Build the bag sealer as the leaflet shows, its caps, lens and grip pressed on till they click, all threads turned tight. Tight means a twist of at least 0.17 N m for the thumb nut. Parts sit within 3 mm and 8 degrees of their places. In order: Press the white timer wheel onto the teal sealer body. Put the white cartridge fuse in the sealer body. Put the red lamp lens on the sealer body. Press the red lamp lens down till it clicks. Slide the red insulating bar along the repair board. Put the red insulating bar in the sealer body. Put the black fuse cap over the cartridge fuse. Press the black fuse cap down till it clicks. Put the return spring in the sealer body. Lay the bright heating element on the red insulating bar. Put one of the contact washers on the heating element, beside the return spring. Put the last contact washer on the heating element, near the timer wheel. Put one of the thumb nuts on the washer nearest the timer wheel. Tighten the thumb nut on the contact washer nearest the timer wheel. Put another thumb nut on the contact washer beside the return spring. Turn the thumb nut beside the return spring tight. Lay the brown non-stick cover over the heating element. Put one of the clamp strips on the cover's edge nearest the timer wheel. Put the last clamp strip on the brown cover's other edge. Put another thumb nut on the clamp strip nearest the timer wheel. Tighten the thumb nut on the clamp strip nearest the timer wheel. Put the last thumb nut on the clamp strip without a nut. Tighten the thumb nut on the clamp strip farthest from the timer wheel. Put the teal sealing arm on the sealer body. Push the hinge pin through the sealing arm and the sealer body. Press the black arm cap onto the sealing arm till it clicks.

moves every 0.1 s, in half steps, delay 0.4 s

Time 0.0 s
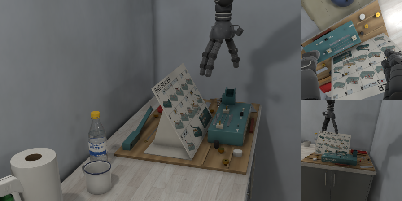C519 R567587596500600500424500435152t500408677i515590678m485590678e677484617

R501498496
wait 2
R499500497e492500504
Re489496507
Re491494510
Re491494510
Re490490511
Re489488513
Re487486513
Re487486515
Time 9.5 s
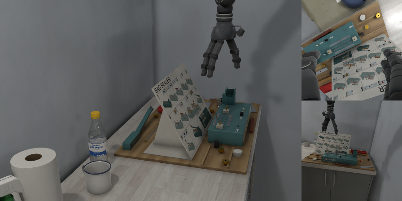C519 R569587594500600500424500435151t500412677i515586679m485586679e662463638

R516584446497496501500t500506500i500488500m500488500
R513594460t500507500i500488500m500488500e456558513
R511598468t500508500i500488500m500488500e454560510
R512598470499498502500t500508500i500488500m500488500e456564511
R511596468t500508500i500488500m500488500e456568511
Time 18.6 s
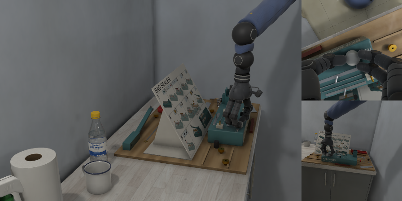C519 R586644591497600498430497429022t500477658i515522660m485522660e661507654

R503524499
R503528499t500517492i500486494m500485494
R503532499
R503534499
R503534499
hold
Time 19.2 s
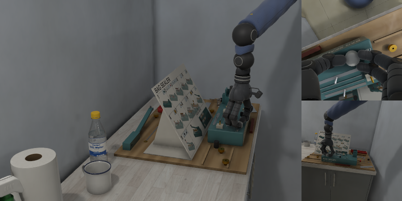C519 R586645591497600498430496429022t500477657i515521659m485522659e661509654

R503530499
R504520499
R504508499e500502500
R503500499e502496501
R503494497e504496501
R503494497e502498501
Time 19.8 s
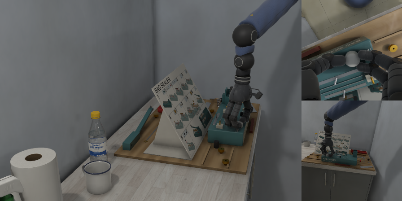C519 R586646591496600498430496429023t500476655i515522657m485522658e661510654

R501494496
hold
hold
Rt500508496i500492496m500492496
Rt500500499i500499500m500499500
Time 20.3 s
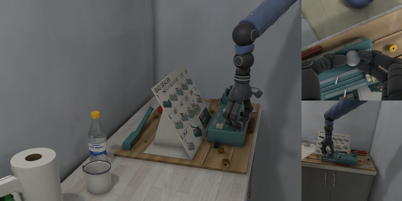C519 R586645591497600498430496429022t500478657i515522660m485522660e661508654

Rt500498500i500502500m500502500
Rt500497500i500503500m500503500
Rt500497500i500505500m500504500
Rt500494500i500506500m500507499
Rt500494501m500505500
Rt500496501m500503500
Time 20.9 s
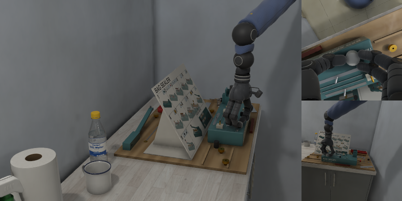C519 R586645591497600498430497429024t500476658i515523660m485523661e661508654

Rm500501500
hold
R501486498
R499468502500498500500
R492460523499484502500t500509500i500492500m500491500
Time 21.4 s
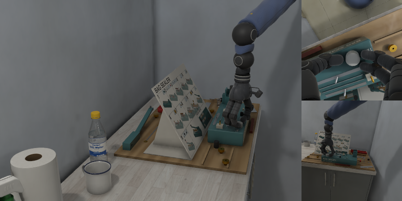C519 R586645591497600498430497429037t500469658i515529660m485530661e661508654

R479468558499462502500t500512500i500488500m500487500e538480506
R469476587499448502500t500504500i500496500m500495500e540484507
R466482598497442503500t500503498i500498498m500498498e538490506
R467484601497440503500t500498500i500497500m500496499e532494506
R467484601499438504500t500501500i500495500e515490501
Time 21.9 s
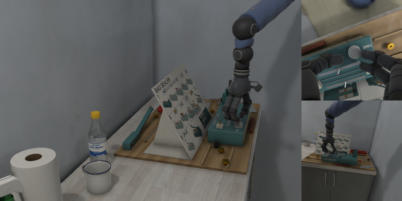C519 R585639595497600497437496423030t500473659i515526660m485526661e664505654

R467488601501436504500t500502501i500496501e506490500
R467492601500436506500t500502500i500499500m500499500e499492497
R471500602497436508500t500508496i500494497m500494497
R472506603499436508500t500502500i500499500m500500501
R472510603499434510500t500503499i500497499m500497499
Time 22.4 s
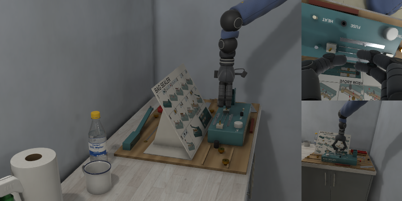C519 R575635623497600493487492401018t500478658i515519660m485518660e672501655

R473514601497434509500t500498503i500502502m500503502e465502493
R467516592495436509500t500499501m500502501e452518493
R462516576495436509500t500499501e444548496
R452524556494436506500i500501500e427570493
R439528532492436504500e399576479
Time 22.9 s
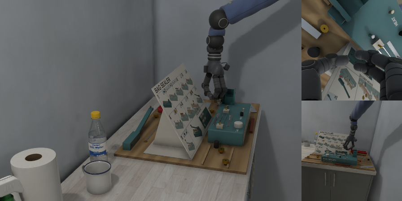C519 R567637651496599487547490412010t500483657i515515659m485515659e670500655

R430530507491440501500e380580467
R430530483492448499500e374570454
R439524474494460498500e384548449
R456516475499472497500
R476506484501484498500
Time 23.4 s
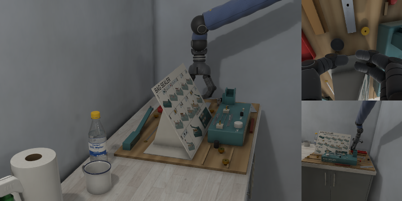C519 R554644668501597477589488456013t500482658i515517660m485517660e652511652

R492500491500492500500
R501498496
hold
hold
R496518492
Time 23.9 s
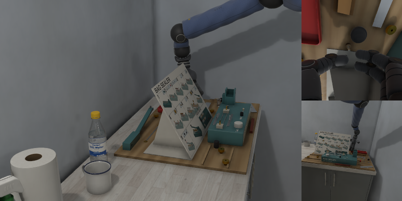C519 R542649664510596474597485483013t500482658i515517660m485517660e628520641

R495536490502502501500
R497542491
R500532494
R502516494500500500500
hold
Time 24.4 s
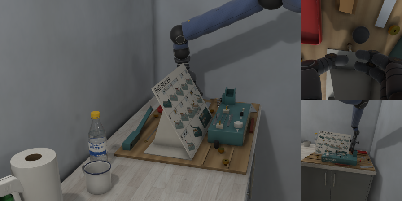C519 R541652663510596474598485483013t500482658i515517660m485517660e626522641

hold
Rt500504500i500496500m500496500
Rt500505500i500495500m500495500
Rt500505500i500495500m500495500
Rt500504500i500495500m500495500
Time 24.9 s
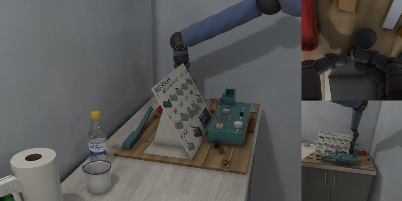C519 R541658663510596474597485483013t500482658i515517660m485517660e625527640

Rt500503500i500495500m500495500
Rt500503500i500495500m500495500
Rt500499500i500499500m500499500
Rt500501499i500499499m500500499
Rt500501498m500500499
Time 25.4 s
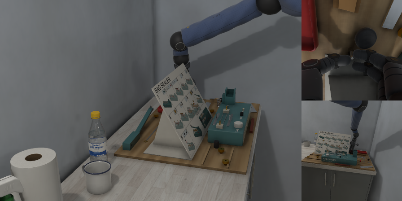C519 R541658663510596474597485483001t500487659i515511660m485511660e625527640

Rt500503498i500498498m500499499
Ri500498499
hold
Rt500501500m500499500
hold
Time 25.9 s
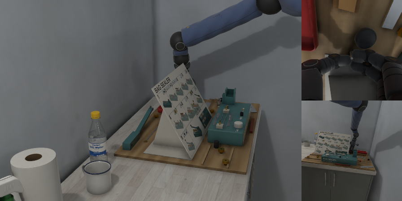C519 R541658663510596474597485483000t500488658i515510660m485508659e625527640

hold
R501474498
R507450498
R532430504503506505500
R561424512504510508500
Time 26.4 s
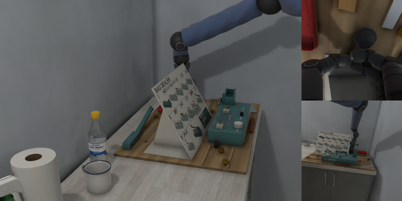C519 R541658663510596474597485483000t500489658i515510660m485507659e625527640

R582424514505512510500
R583430502508512509500
R582436476514512502500
R574440447520510496500
R568452421523504493500e561456507
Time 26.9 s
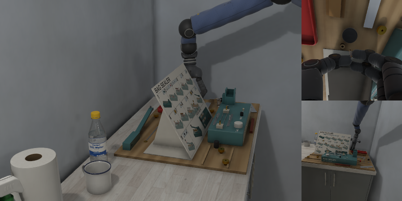C519 R549643665505597477597490478000t500489658i515510660m485507659e639517647

R564470407521500492500e537466502
R566492402515496492500e528484503
R567510404509492497500e532500506
R567524406504490499500e533514509
R566532408500490500500e535518509
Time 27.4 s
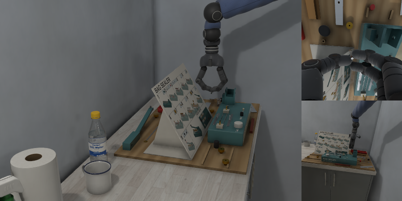C519 R570629654502600494595496469000t500489658i515510660m485507659e669505656

R558530414499490502500
R550526424499490502500
R538518441497492501500
R526514460497496501500
R513506479
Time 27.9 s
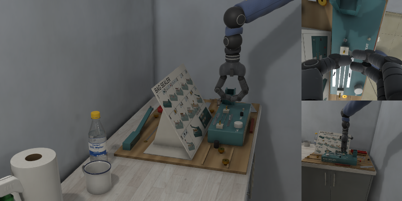C519 R588634629502600501597498476000t500489658i515510660m485507659e680504657

R505500491
hold
hold
R501496498503500497500
R503496499508500496500
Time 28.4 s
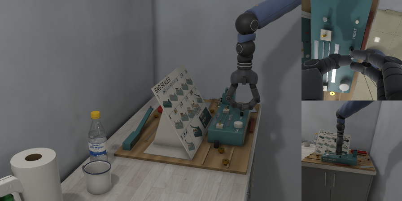C519 R596638618501600501598500480000t500489658i515510660m485507659e684507659

R503498499
R501500496
R501502496501500498500
R501502496
R501502496
hold
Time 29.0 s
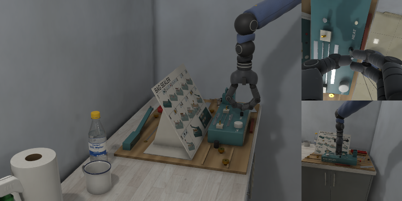C519 R596638619502600504598498480000t500489658i515510660m485507659e682507658

R501500496
R502500494
R502500494498500499500
R499498496496500499500e504500501
R499498497492500497500i500497499e508500503
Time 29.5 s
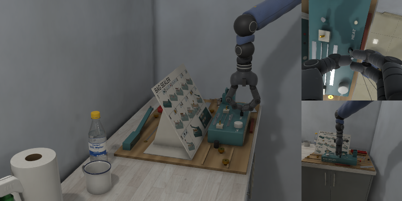C519 R596639618503600504598497480000t500489658i515510660m485507659e680507658

R501496498489500496500
R500496500481500494500
R499496504475500492500
R498498506473500491500
R497500503475500492500
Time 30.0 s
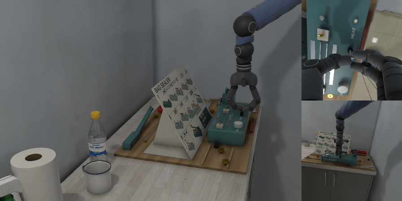C519 R596640618504600501598496480000t500489658i515509660m485507659e681507658

R497498501485500495500
hold
R501496496
hold
R501498496
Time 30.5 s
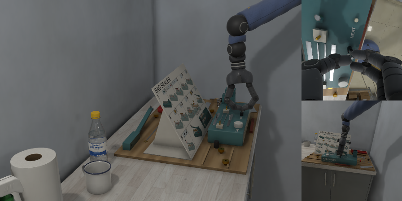C519 R596640619511598482597486482000t500489658i515509660m485507659e682510659

R501506496
R501512496
R501508496i500499500
Rt500499500i500501500m500501500
Rt500497500i500502500m500503500
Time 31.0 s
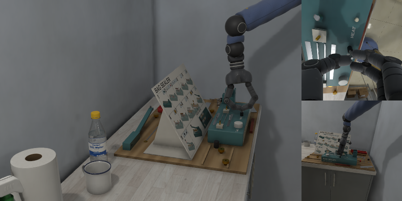C519 R596640619512597478597484483000t500489658i515509660m485507659e682510659

Rt500496500i500504500m500504500
R501498498t500495500i500505500m500505500
Rt500496500i500506499m500507500
hold
Ri500502500m500504501
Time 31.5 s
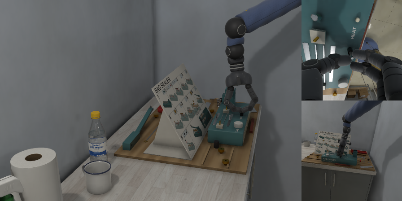C519 R596642619512597478597484483000t500487658i515510661m485508659e682512659

hold
hold
hold
R500476500
R502454507502502501500t500497500i500502500m500503500e515478499
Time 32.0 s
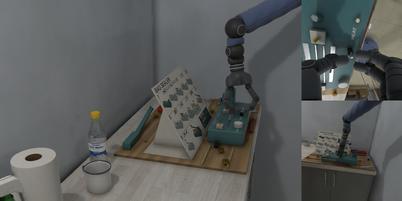C519 R596642619512597478597484483011t500482658i515517660m485515659e682512659

R501442536506510502500e528472499
R499442567509516503500i500502500e536476499
R499442586510520501500e536478499
R499444592512520502500e532480498
R498448596514522502500e524484497
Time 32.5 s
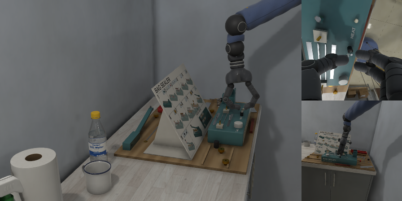C519 R596638620512597478597484482012t500482658i515517660m485516660e683509659

R497454598515522501500e518484497
R496464600515522501500e507490498
R497476604516522501500e503494499
R497490606517524499500
R496508602517524499500
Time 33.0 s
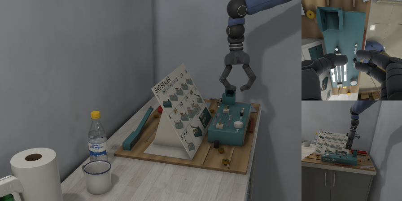C519 R595623643506599486593489464017t500479658i515519660m485519660e693503659

R497542585515520499500
R499574567511514499500
R500596538509508499500e468544506
R500604513e473544506
R498596499504500501500
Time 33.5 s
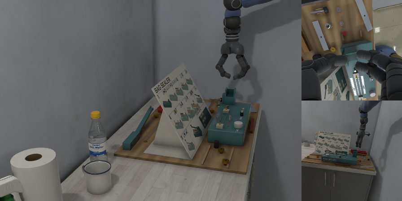C519 R594619673504600497582495443017t500479658i515519660m485519660e694501658

R501582496e489556507
R502560494e496560507
R502540494e496548505
R501518496e493524502
hold
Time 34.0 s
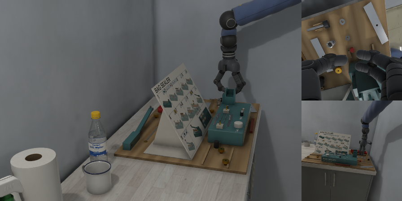C519 R594643683505600502578497437017t500479658i515519660m485519660e687511660

hold
hold
R501514498499500502500
R501532498497498503500
R501538496
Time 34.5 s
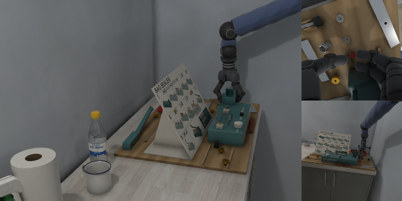C519 R594653683505600502578498437017t500479658i515519660m485519660e687520661

R499528497
R499514496
hold
hold
Rt500505501i500495500m500496500
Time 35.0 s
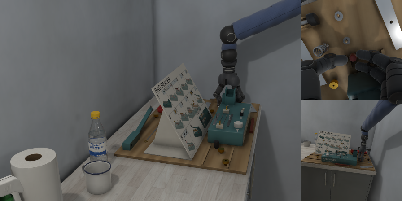C519 R594659683503600501579498438017t500479658i515519660m485519660e686523661

Rt500506501m500495500
Rt500505500i500495500m500495500
Rt500504500i500495500m500495500
Rt500499500i500495500m500500499
R501496496i500495500m500501500
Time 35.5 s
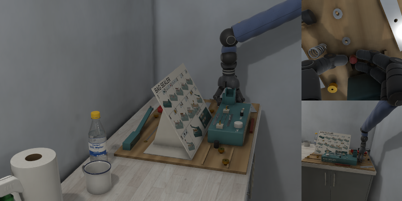C519 R594661683503600501579498438017t500480658i515519660m485519660e686524661

Rt500500499i500499499m500499499
Rt500503498i500499498m500496499
Rt500505497i500498498
Rt500504498i500498499
hold
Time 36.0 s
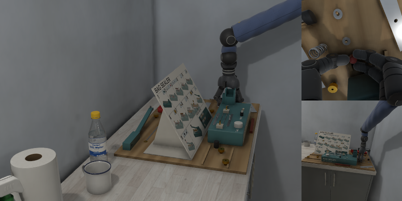C519 R594661683503600501579498438007t500483659i515511661m485515660e686524661

hold
Rt500504498i500498499m500496498
hold
hold
R501494496
Rt500505498
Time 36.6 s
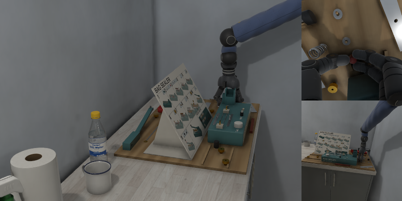C519 R594661683503600501579498438006t500484659i515510660m485514660e686524661

Rm500496498
Ri500497499
R501494496m500495498
R502476494
R506454494t500505497
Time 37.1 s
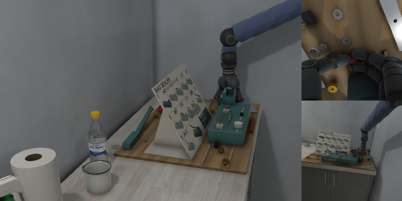C519 R594661683503600501579498438005t500484659i515510660m485513660e686524661

R523430487t500505498e532470500
R540416480t500504499i500498500e551466500
R550408476t500504498i500498499e566466499
R553406473e566468497
R552406464i500497498
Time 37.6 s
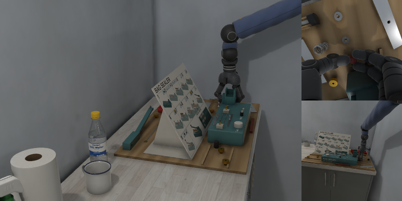C519 R595655682503600501579498438004t500485658i515510660m485513660e688522661

R550412456t500505498m500494497
R545432435
R535454415i500497499
R514488399m500493496e509496499
R491518398e476500503
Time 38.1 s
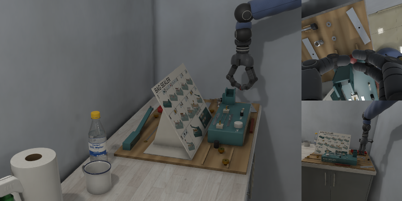C519 R608631675502600502579500438003t500485658i515510660m485514661e707512660

R469544410t500503498i500498499m500494496e448508506
R456558424t500504498e432516507
R452558440i500497499m500493496e435516506
R458550455
R471536467
